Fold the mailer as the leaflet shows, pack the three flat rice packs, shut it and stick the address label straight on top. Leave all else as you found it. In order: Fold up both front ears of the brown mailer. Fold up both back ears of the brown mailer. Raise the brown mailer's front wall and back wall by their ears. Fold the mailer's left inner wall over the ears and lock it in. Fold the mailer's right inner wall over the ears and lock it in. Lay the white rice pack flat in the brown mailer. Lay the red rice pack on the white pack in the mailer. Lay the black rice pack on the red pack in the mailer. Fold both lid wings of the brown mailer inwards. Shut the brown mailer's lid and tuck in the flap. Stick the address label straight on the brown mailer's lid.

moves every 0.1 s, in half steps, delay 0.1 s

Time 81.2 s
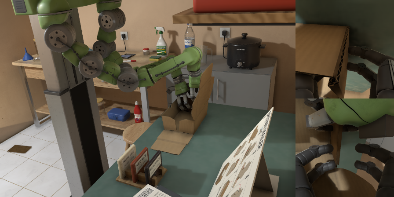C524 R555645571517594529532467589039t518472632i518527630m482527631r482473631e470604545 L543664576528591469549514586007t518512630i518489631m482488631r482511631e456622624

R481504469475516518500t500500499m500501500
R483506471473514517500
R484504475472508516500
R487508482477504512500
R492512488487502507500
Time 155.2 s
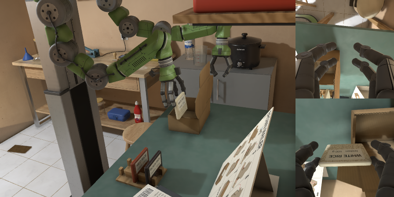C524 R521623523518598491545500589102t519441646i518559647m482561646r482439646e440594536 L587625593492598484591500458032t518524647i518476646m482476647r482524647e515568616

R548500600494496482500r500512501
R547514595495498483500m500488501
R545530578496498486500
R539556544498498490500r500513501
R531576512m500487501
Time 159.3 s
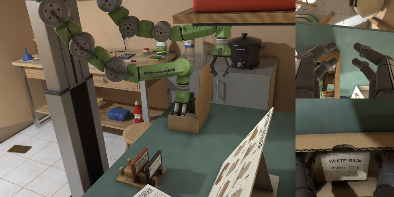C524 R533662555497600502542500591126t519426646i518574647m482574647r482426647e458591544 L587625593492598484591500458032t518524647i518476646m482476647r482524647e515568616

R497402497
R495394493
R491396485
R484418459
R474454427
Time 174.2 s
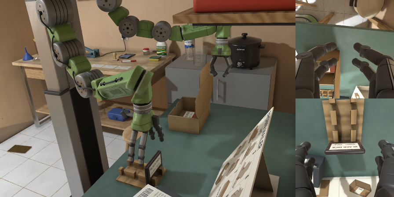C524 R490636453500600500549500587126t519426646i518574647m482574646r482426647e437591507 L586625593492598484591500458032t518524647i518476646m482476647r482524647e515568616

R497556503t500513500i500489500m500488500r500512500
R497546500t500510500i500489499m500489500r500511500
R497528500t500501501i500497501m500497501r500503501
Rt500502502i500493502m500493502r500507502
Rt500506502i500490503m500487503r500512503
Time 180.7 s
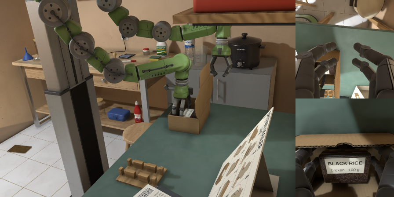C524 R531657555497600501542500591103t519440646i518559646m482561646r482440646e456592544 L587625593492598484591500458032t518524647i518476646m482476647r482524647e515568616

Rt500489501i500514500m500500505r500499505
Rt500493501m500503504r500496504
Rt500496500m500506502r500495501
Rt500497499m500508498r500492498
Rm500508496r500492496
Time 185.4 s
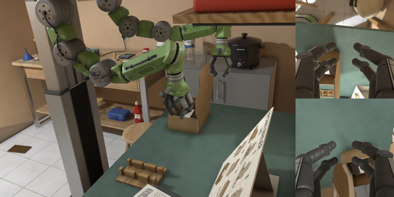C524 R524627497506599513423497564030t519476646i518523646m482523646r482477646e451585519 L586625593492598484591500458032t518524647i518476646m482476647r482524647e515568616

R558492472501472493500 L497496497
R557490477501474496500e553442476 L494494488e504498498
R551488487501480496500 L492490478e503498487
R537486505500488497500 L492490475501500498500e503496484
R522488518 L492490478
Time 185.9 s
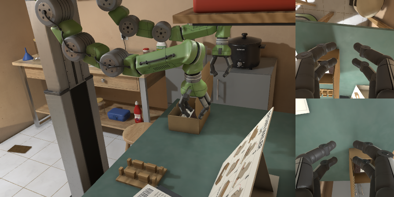C524 R538625491506599516411498545032t519476646i518524647m482524646r482476646e465573512 L586624591492598484591500458032t518524647i518476646m482476647r482524647e515568615

R509488515 L493492487
hold
R496498502 L497498500
hold
hold
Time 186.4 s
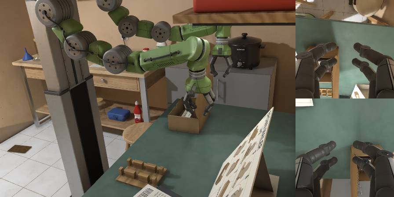C524 R542623493506599516409499542032t519476646i518524647m482524646r482476646e467571513 L585623587493598484591500458032t518524647i518476646m482476647r482524647e514567613

hold
R503498513500500497500 L492498488
R506498525 L485496477
R499498530 L476496478
R487498528 L470496489
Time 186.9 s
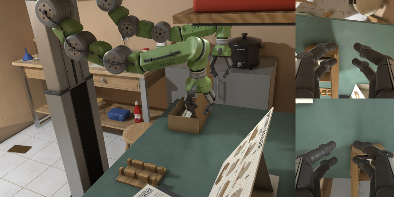C524 R543623495507598516409500542032t519476646i518524647m482524646r482476646e467572514 L585623586493598484591500458032t518524647i518476646m482476647r482524647e514568612

R476500530 L461500497
R470502535 L454502499
R465506544503502500500 L443506495
R463510552 L437510493
R467514548 L441514491m500499501
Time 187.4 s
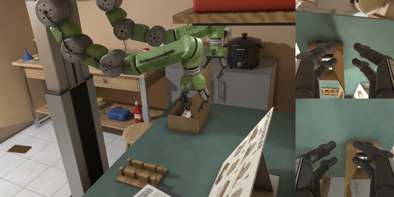C524 R538623503508598515409501542032t519476646i518524647m482524646r482476646e461577518 L576623585493599484591499458032t518524647i518476646m482476646r482524647e505573613

R475512550 L446512484
R486510553m500500501 L449510474
R494506555 L454506468
R506498543 L471498466
R513492531 L485492467m500501500
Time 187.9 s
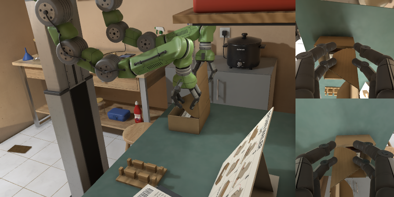C524 R533626515508598516410500543032t519476646i518524647m482524647r482476646e455583525 L563626580493599484591500458032t518524647i518476646m482475647r482524647e494580613

R507494523 L485494477
R491500524 L475500490
R470504525 L461504504
R456510529 L449510513
R449518531m500500499 L445518517
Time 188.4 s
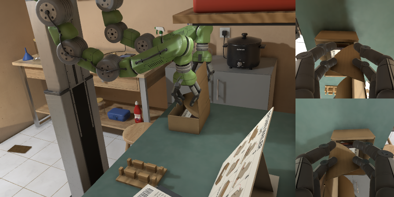C524 R533626521508599515410501543032t519476646i518524647m482524647r482476646e454584528 L558626577493599485591500459032t518524647i518476646m482476647r482525647e491581612

R451526529r500502500 L448526517r500498500
R456534526502496501500 L452534515r500497500
R461540523r500504500 L456540513
R465544521 L460544511r500497500
R469548519r500503500 L464548510r500497500
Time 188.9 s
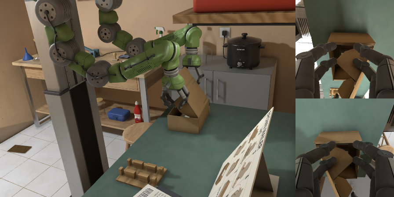C524 R521632527509598515410501544032t519476646i518524647m482524646r482475647e443591531 L546632582494599484591499459032t518524647i518476646m482476647r482525647e479587616

R473550517 L471552507
R477550512 L477552507
R482536501 L488536511
R484518485 L501518521r500500499
R483494463 L517496537
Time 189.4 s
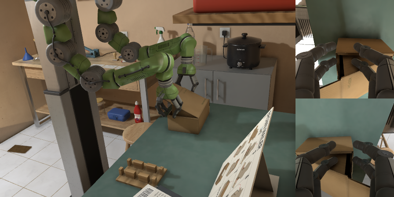C524 R515643530508598516410501543032t519476646i518524647m482524646r482477647e435596533 L541643584493598484591500459032t518524647i518476646m482476647r482523647e473593619

R481480451r500500499 L525482546r500501500
R485482462 L518480535
Rr500498500 L506490515
Lr500501500
hold
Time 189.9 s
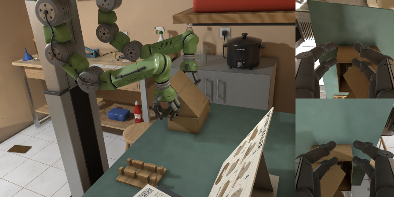C524 R512641521508598516409500542032t519476646i518524647m482524646r482477646e434595531 L545641592493598484591500458032t518524647i518476646m482476647r482523647e475591621

hold
hold
hold
R498500499
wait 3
Lt500504501i500496501m500496501r500504501
Lt500524503i500476503m500476503r500524503
Lt500551497i500450498m500451498r500551498
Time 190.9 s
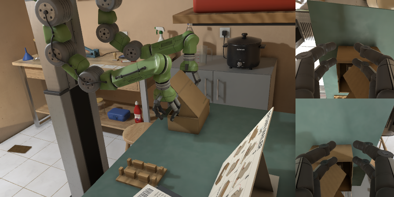C524 R512642521508598516409500542032t519476646i518524647m482524646r482476647e434595531 L545641592493598484591500458036t518526647i518474647m482474647r482526647e475591620

Lt500565483i500432484m500434485r500568484
Lt500550480i500446481m500443479r500554481
Lt500530482i500466481m500464481r500534481
Li500485490
hold
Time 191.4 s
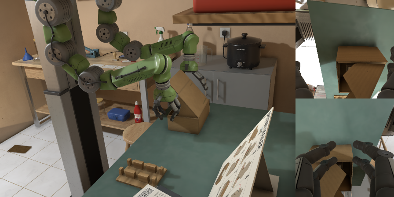C524 R512642521508598516409500542032t519476646i518524647m482524646r482476647e434595531 L545641592493598484591500458126t518593634i518402632m482400631r482598632e475591620

Lt500504495r500503498
Rt500498500i500501500m500501500r500499500 Lt500495503i500501501m500501500r500499501
R512472494497500495500t500493500i500507500m500507500r500493500 L516508490496500502500t500490508i500508505m500508505r500494504
R530436485492500491500t500488500i500513500m500513500r500488500 L540522476492500504500t500496504i500512507m500511507r500494504
R544410477487500487500t500484500i500517500m500517500r500483500 L549534465489500504500t500495503m500506503r500495502
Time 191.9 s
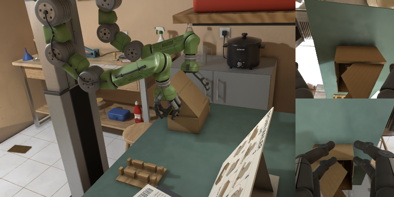C524 R513640521509598515409501542035t519474646i518525647m482525646r482475647e434595531 L546642591492598483591500458126t518596632i518399630m482400630r482599631e476591620

R547406476487500487500t500482500i500518500m500518500r500481500 L540538460489500504500t500498501i500503501m500505502r500496502
R547404476489500486500t500482500i500519500m500519500r500481500 L518536458i500499499m500499500r500501500
R544404477489500486500t500482500i500519500m500519500r500481500 L496530458t500495503i500506503m500507504r500494504
R545406480489502486500t500485500i500519500m500519500r500481500 L484520469498500499500t500501499i500500499m500501501r500499500
R545406485487502487500t500484500i500519500m500519500r500481500 L489508486t500496502i500508505m500510505r500490505
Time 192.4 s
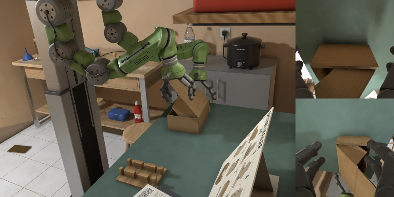C524 R527614514522598504411518541093t519445647i518554647m482554647r482446647e444587529 L553652580489597477591501458126t518589636i518410636m482410636r482592635e486591617

R553416507489500488500t500485500i500517499m500517499r500483499 Lt500502499i500498499m500498499r500500499
R563432533490500490500t500491500
R565458560493500492500t500495501m500505500 Lr500503498
R562476579t500496499i500501500r500499500
R556490589t500498499 Lr500501500
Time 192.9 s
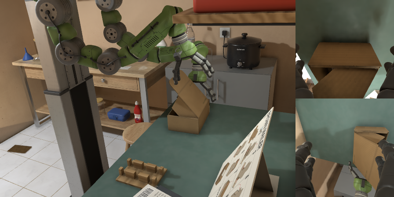C524 R542598521530595496413529540126t519428647i518574646m482575646r482426646e456577531 L553652579489597477591500458126t518591635i518410636m482409636r482590635e485592616

R553496594t500499499
R550500594
R551498593
R537498566
R516498531
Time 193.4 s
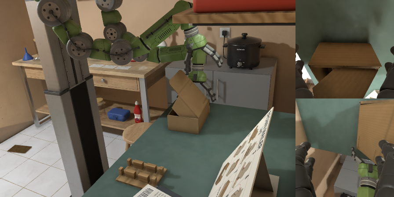C524 R557597544530595496413529540126t519426646i518574646m482574647r482426646e468571541 L553652580489597477591500458126t518591635i518409636m482409636r482591635e485592616

hold
hold
hold
hold
R496500499
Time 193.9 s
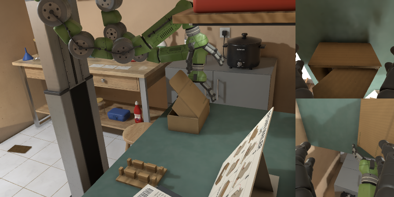C524 R558597546530595496413529540126t519426646i518574646m482574647r482426646e469570543 L552652579489597477591500458126t518591635i518409636m482409636r482591635e485592616

R496500499
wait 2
Li500500501m500502501r500499501
Lt500494504i500506504m500508505r500493505
Lt500489508i500512508m500513508r500488508
Lt500489508i500513509m500512508r500487509
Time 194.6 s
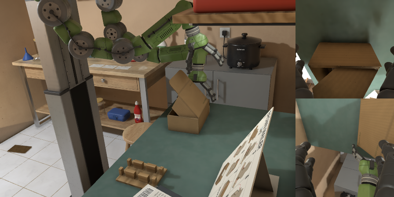C524 R558597546530595496413529540126t519426646i518574646m482574647r482426646e469571543 L553652580489597477591500458126t518590636i518410637m482411637r482590636e485592616

Lt500491506i500511507m500510506r500488507
Lt500491505i500510505m500498499r500501500
R497498497 Lt500492503
Lt500502499i500506502m500507503r500491504
Lt500498500i500515504m500519507r500479508
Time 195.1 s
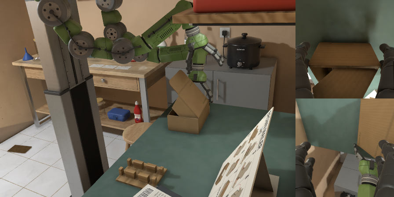C524 R558597546530595496413529540126t519426646i518574646m482574647r482426646e469571543 L553652580489597477591500458126t518574646i518426646m482418642r482583642e485592616

Lt500489503i500527506m500531510r500467510
Lt500483504i500531505m500536509r500461509
Lt500486503i500524503m500536509r500462509
hold
Lt500499500i500504500m500533508r500465508
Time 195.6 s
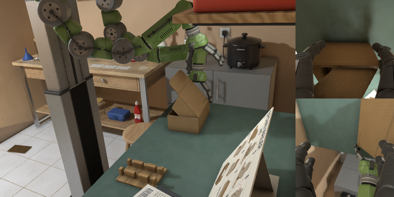C524 R558597546530595496413529540126t519426646i518574646m482574647r482426646e469571543 L553652580489597476591500458087t518560649i518457653m482421643r482579643e485592616

Lt500503499i500496500m500529508r500469508
Lt500514498i500466494m500508504r500492504
Lt500513498m500510505r500491504
Lm500512505r500489505
Lm500514506r500486506
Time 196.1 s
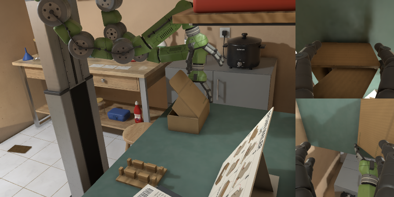C524 R558597546530595496413529540126t519426646i518574646m482574647r482426646e469571543 L553652580489597476591500458105t518566648i518445652m482420643r482581643e485592616

R496498499 Lm500516506r500484506
R475506508498500499500 Lm500517507r500482507
R447518521497500495500 Lm500519507r500480507
R428532532497500495500 Lm500521507r500478507
R425536532497500495500 Lm500523508r500477508
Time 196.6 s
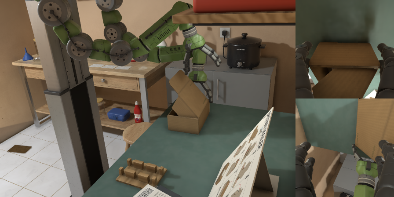C524 R553599548532595495413531540126t519426646i518574646m482574647r482426646e465575544 L553652580489597476591500458126t518572647i518428647m482419643r482580643e485592616

R431546529498500496500 Lm500524508r500476508
R437554527498500496500 Lm500525508r500474508
R443564523500500497500 Lm500527508r500472509
R450568521500500497500 Lm500529508r500470509
R455574518498500499500 Lm500530509r500469509
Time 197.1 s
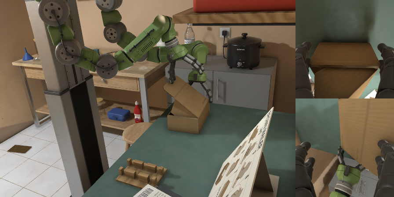C524 R537611555536593493415536539126t519426646i518572647m482574647r482426646e447588546 L553652580489597476591500458126t518572647i518428647m482420643r482580643e485592616

R461576517498500496500i500503499 Lm500532509r500467509
R469580513 Lm500533509r500466509
R474582510498500496500 Lm500534509r500464509
R479576506498500493500i500503499 Lm500536509r500462509
R482570506496500489500i500503499 Lm500537509r500461509
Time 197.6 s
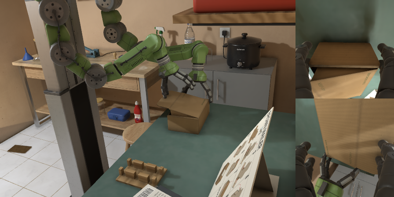C524 R529629559538592492416538539126t519426646i518573647m482574647r482426646e433598545 L553652580489597476591500458126t518572647i518428647m482421644r482580643e485592616

R485562506492500481500 Lm500539509r500460509
R486558504489500473500 Lm500541509r500458509
R492554501490498477500 Lm500542509r500457509
R498550499 Lm500543509r500455509
R503532497 Lm500545508r500454509
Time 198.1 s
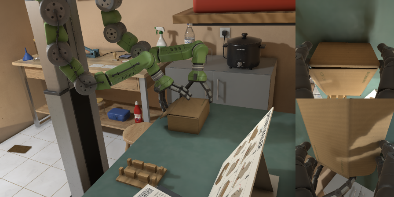C524 R525646560552584486423553535126t519426646i518575646m482574647r482426646e421603543 L553652580489597476591500458126t518572647i518428647m482421644r482579643e486591616

R505514497 Lm500546508r500452509
Ri500498501m500497501 Lm500547508r500452508
Ri500497501 Lm500548508r500451508
Ri500496501m500496501 Lr500450508
R501494498i500496501 Lm500549508
R512480494i500496502m500496501 Lm500550508
